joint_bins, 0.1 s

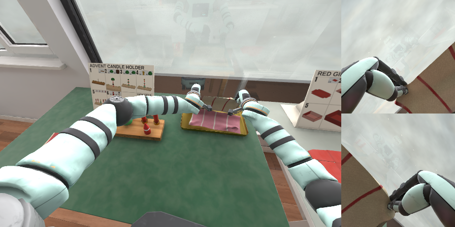R joints 54 28 -32 70 5 -42 64, 746 -170 141, 61 3 -79, 79 5 61, 0, tips 12 27 105, 18 39 104, 4 40 106. L joints 83 26 -83 65 20 -67 119, 733 47 153, 61 3 -79, -79 -5 -61, 0, tips 13 -30 104, 18 -39 104, 6 -39 104. Torso joints 224. Base. Head 15 38. Camera 156 22 588, 66 21 -72, 26 -97 -4

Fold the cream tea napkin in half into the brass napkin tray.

132 133 125 134 141 119 129 0 128 128 128 128 128 128 128 128 128 131 132 130 134 134 125 124 0 128 128 128 128 128 128 128 128 128 128 128 128 128 128 128
